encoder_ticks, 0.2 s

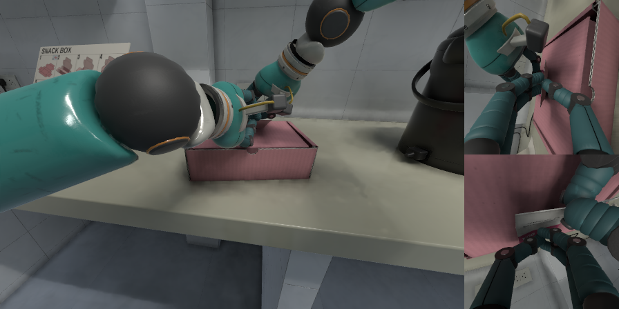R joints 110 45 -121 88 87 -15 -21, 619 -67 95, 52 40 -76, -22 92 34, 0, tips 0 -3 143, 12 2 145, -12 3 145. L joints 50 27 -54 110 -5 -58 73, 535 -59 117, 84 -46 -29, -37 -9 -92, 0, tips 0 8 145, 12 -4 146, -12 -5 146. Torso joints 488. Base. Head -3 27. Camera 198 -5 215, 89 -5 -46, -5 -100 0
3305,2561,672,3046,3038,1877,1807,0,0,-3,143,12,2,145,-12,3,145,2612,2351,1430,3305,1995,1391,2876,0,0,8,145,12,-4,146,-12,-5,146,488,0,0,2048,2015,2361

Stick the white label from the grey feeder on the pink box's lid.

3302,2556,667,3044,3031,1875,1812,0,0,6,139,12,-5,142,-12,-3,142,2616,2352,1432,3309,1996,1387,2874,0,0,-4,139,12,8,140,-12,4,142,487,0,0,2048,2015,2361
